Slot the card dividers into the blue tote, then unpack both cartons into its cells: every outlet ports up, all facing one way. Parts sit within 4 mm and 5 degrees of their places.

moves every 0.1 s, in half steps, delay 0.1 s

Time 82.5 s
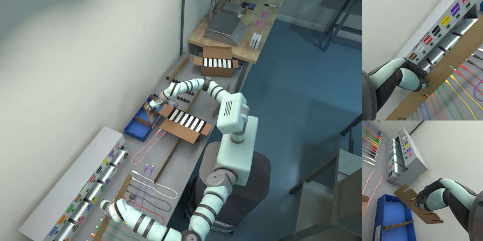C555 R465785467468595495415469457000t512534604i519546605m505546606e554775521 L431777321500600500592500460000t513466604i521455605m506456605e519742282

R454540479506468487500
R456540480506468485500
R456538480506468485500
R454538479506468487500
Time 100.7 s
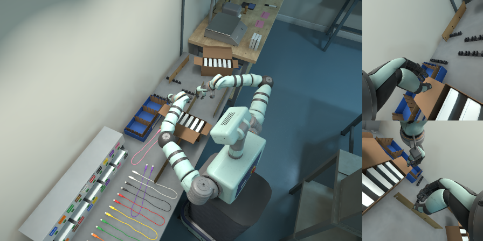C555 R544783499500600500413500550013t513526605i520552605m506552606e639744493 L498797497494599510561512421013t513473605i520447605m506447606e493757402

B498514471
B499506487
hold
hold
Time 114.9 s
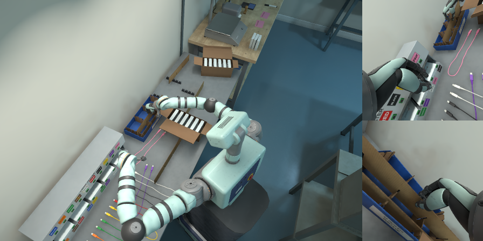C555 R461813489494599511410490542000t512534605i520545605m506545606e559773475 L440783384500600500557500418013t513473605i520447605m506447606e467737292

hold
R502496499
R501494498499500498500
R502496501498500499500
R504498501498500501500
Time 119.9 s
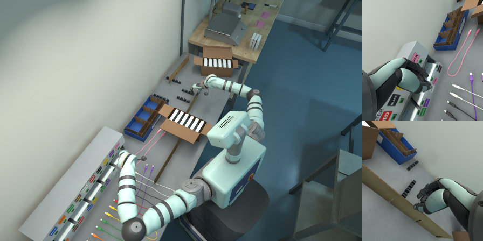C555 R539816536495600502412494548013t513527605i520552605m506552605e627770491 L440782384500600500557500418013t513473605i520447605m506447606e467737292

hold
hold
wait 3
R499496498
hold
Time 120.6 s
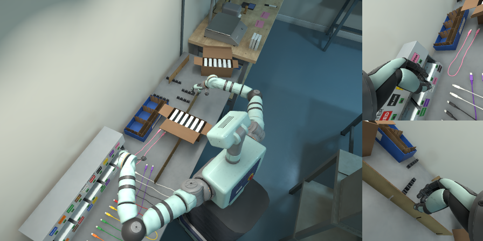C555 R540817537495600502413494548013t513527605i520552605m506552605e628770491 L440782384500600500557500418013t513473605i520447605m506447606e467737292

hold
hold
R501506498
R501516498
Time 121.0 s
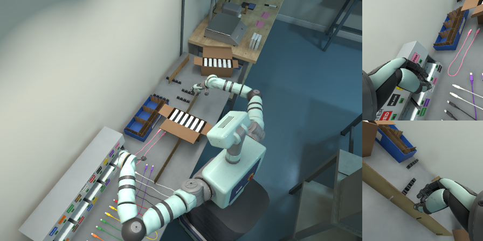C555 R540817537495600502413494548013t513527605i520552605m506552605e628770491 L440782384500600500557500418013t513473605i520447605m506447606e467737292

R501522496
R501522496
R501518498
R502514499501500498500
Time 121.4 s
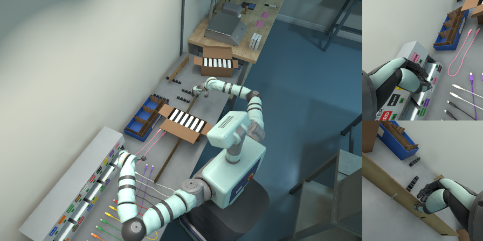C555 R540822536495600502412494548013t513527605i520552605m506552605e627772491 L440782384500600500557500418013t513473605i520447605m506447606e467737292

R502508499
hold
hold
R501496498t500505499i500498500m500498500
Rt500507499i500496500m500496500
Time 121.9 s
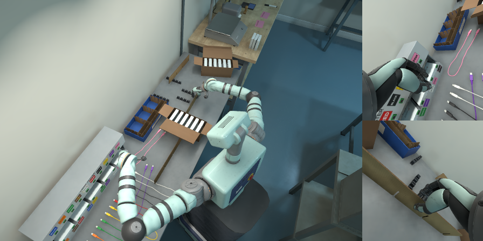C555 R540824537496600502412495548013t513527605i520552605m506552605e627774491 L440782384500600500557500418013t513473605i520447605m506447606e467737292

Rm500496500
Ri500496500m500495500
Rt500503500i500496500m500495500
Rt500503500i500496500m500495500
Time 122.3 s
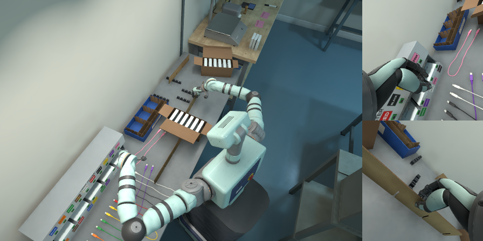C555 R540824536496600503412495548003t513533604i520548605m506548605e627774491 L440782384500600500557500418013t513473605i520447605m506447606e467737292

Rt500498500i500495500m499500500
Rt500501500i500497500m499499500
Rt501505498i499499499m499497498
Rt501511497i499499499m500495498
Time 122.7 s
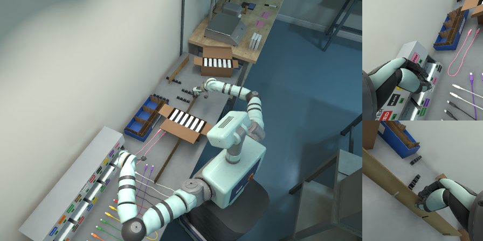C555 R540824536496600503412495548001t512532605i520545606m505547606e627774491 L440782384500600500557500418013t513473605i520447605m506447606e467737292

Rt501510497
Ri499497498
Rt501507497
hold
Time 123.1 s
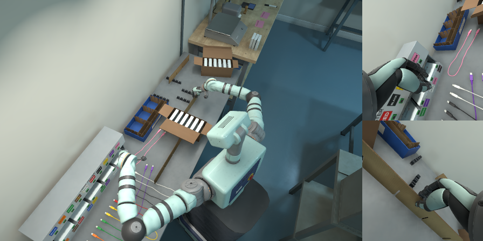C555 R540824536496600503412495548000t513534604i520546605m506546605e627774491 L440782384500600500557500418013t513473605i520447605m506447606e467737292

hold
hold
R501494498
R501484498
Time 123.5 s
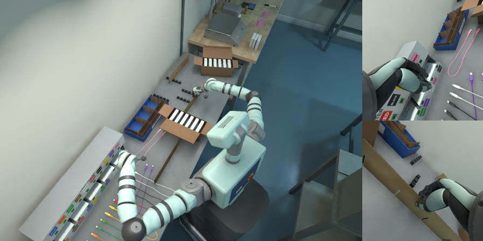C555 R540824536496600503412495548000t513534604i520546605m506545605e627774491 L440782384500600500557500418013t513473605i520447605m506447606e467737292

R502468499
R502452499
R501438498
R501430498
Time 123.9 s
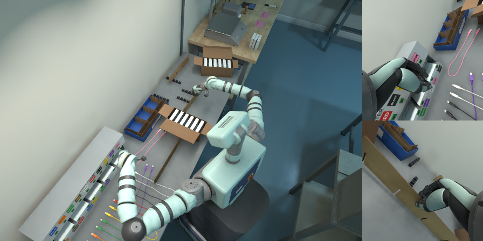C555 R540818537495600503412495548000t513534604i520546605m506545605e627771491 L440782384500600500557500418013t513473605i520447605m506447606e467737292

R502426499e497464503
R501416498e495462503
R497410495e491462504
R483422487
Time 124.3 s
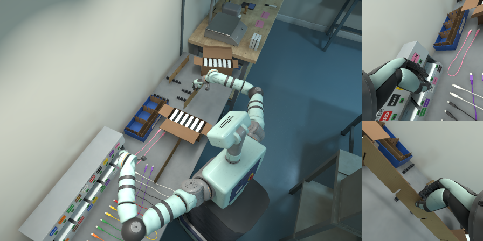C555 R540804537496600503412495548000t513534604i520546605m506545605e628763491 L440782384500600500557500418013t513473605i520447605m506447606e467736292

R464438480
R436460468
R417476456
R408488452
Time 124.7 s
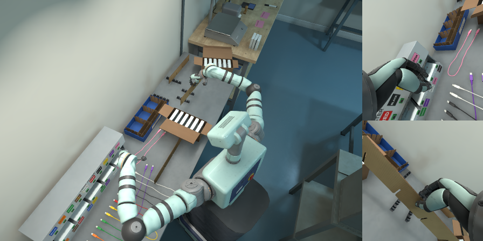C555 R531789532496600502412495548000t513534604i520546605m506545605e621758493 L440782384500600500557500418013t513473605i520447605m506447606e467736292

R408494450499500502500t500507498i500497500
R408496450
R408496450
R406498449500502500500
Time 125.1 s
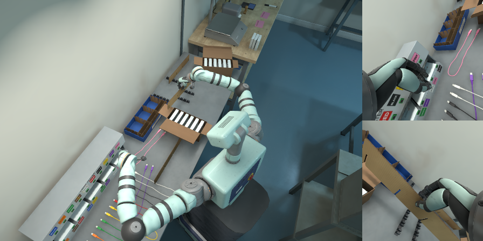C555 R511788522495600502413495548000t513534604i520546605m506545605e604759494 L440783384500600500557500418013t513473605i520447605m506447606e467736292

R406498449
R406496449
R408496450
R408496450501500502500
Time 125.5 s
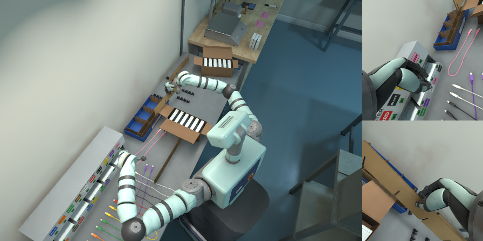C555 R490788511496600502413496549000t513534604i520546606m506545605e584759490 L440783384500600500557500418013t513473605i520447605m506447606e467736292

R409498452
R409498452
R411502453
R421514457
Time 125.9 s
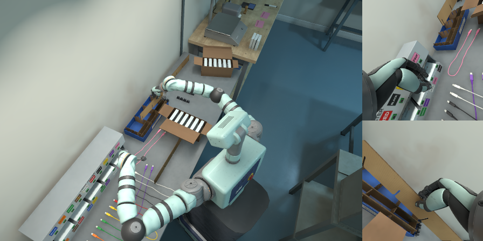C555 R469788500496600502413496549000t513534604i520546606m506545605e564758480 L440783384500600500557500418013t513473605i520447605m506447606e467736292

R437528466501502502500
R464544480
R488556492
R500550500
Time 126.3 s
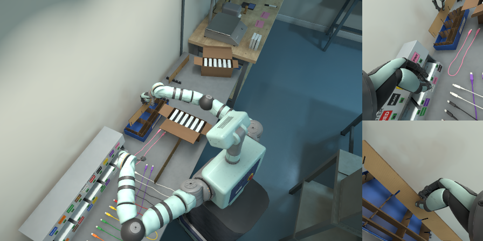C555 R454794492496600502413495550000t513534604i520546606m506545605e550759467 L440783384500600500557500418013t513473605i520447605m506447606e467736292

R504532501
R504514501500500500500
R504502499
R505498497
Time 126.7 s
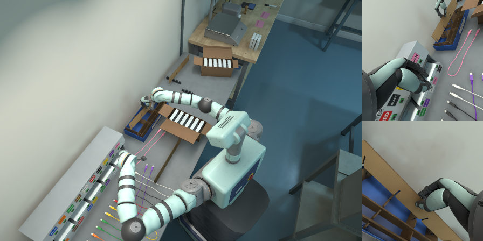C555 R453803492496600502413495550000t513534604i520546606m506545605e549763466 L440783384500600500557500418013t513473605i520447605m506447606e467736292

hold
hold
hold
hold
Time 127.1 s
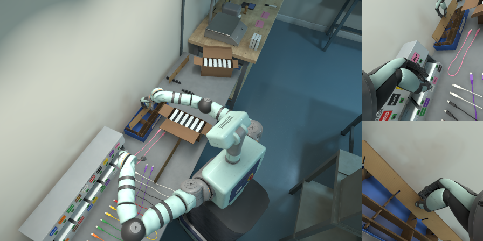C555 R453803492496600502413495550000t513534604i520546606m506545605e549763466 L440783384500600500557500418013t513473605i520447605m506447606e467736292

R506496500
R508496500
R508496500
hold
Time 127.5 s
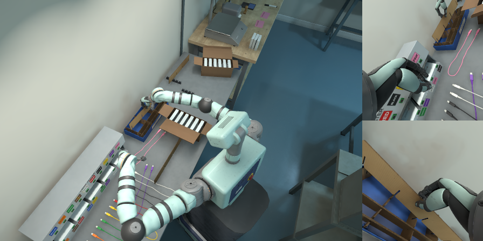C555 R454803492496600502413495550000t513534604i520546606m506545605e549763466 L440783384500600500557500418013t513473605i520447605m506447606e467736292

hold
hold
R505500497499496502500
R505504497501494504500
R507506498503490505500
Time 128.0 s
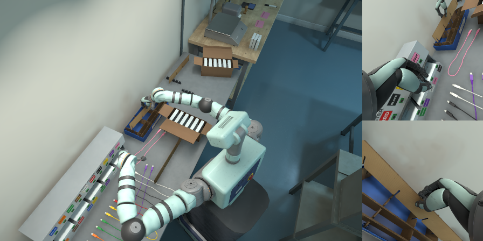C555 R454803492495600502413495549000t513534604i520546606m506545605e550764467 L440783384500600500557500418013t513473605i520447605m506447606e467736292

R507508498502488507500
R506508500500490506500
R504504499499492504500e505502505
R504500499
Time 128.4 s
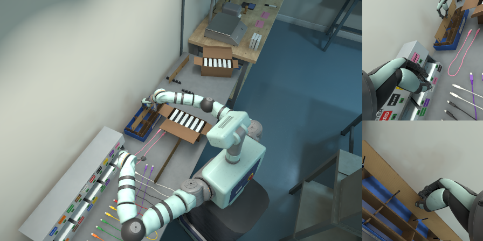C555 R454806492491600503410491542000t513534604i520546606m506545605e553767470 L440783384500600500557500418013t513473605i520447605m506447606e467736292

hold
hold
Ri499496498
hold
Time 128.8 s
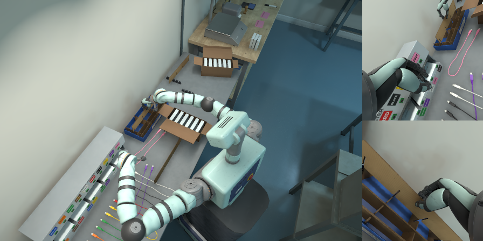C555 R454806492490599502409490540000t513534604i520546606m506545605e553766471 L440783384500600500557500418013t513473605i520447605m506447606e467737292

hold
R502504499502500501500
R503512497
R504514499501500502500
